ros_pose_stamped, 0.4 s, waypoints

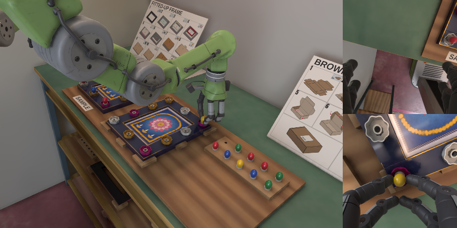R 601 -176 59, -1 0 -100, 45 89 0, 16, tips 19 -16 145, 18 16 146, -18 6 143, -18 -9 143. L 338 458 168, 0 0 -100, 17 -99 0, 126, tips 18 74 147, 18 -74 147, -18 -74 147, -18 74 147. Base. Camera -29 -627 584, 59 59 -56, 73 -68 5
right_pose: {position: {x: 0.6007, y: -0.1760, z: 0.0587}, orientation: {x: -0.232, y: -0.973, z: 0.001, w: 0.002}}
right_gripper: {position: 0.0162}
right_thumb: {thumb_x: 0.0186, thumb_y: -0.0158, thumb_z: 0.1450}
right_index: {index_x: 0.0184, index_y: 0.0164, index_z: 0.1457}
right_middle: {middle_x: -0.0184, middle_y: 0.0056, middle_z: 0.1428}
right_ring: {ring_x: -0.0184, ring_y: -0.0090, ring_z: 0.1432}
left_pose: {position: {x: 0.3377, y: 0.4582, z: 0.1676}, orientation: {x: 0.996, y: 0.084, z: 0.000, w: 0.001}}
left_gripper: {position: 0.1261}
left_thumb: {thumb_x: 0.0184, thumb_y: 0.0740, thumb_z: 0.1466}
left_index: {index_x: 0.0184, index_y: -0.0741, index_z: 0.1465}
left_middle: {middle_x: -0.0184, middle_y: -0.0741, middle_z: 0.1465}
left_ring: {ring_x: -0.0184, ring_y: 0.0741, ring_z: 0.1465}
base: {forward: 0.0000, left: 0.0000, turn_left: 0.000}

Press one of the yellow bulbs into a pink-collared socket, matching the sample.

right_pose: {position: {x: 0.5977, y: -0.1789, z: 0.0818}, orientation: {x: -0.232, y: -0.973, z: 0.001, w: -0.001}}
right_gripper: {position: 0.0182}
right_thumb: {thumb_x: 0.0186, thumb_y: -0.0160, thumb_z: 0.1450}
right_index: {index_x: 0.0184, index_y: 0.0174, index_z: 0.1447}
right_middle: {middle_x: -0.0184, middle_y: 0.0058, middle_z: 0.1429}
right_ring: {ring_x: -0.0184, ring_y: -0.0092, ring_z: 0.1433}
left_pose: {position: {x: 0.3365, y: 0.4583, z: 0.1680}, orientation: {x: 0.996, y: 0.085, z: 0.000, w: 0.001}}
base: {forward: -0.0001, left: 0.0000, turn_left: 0.000}
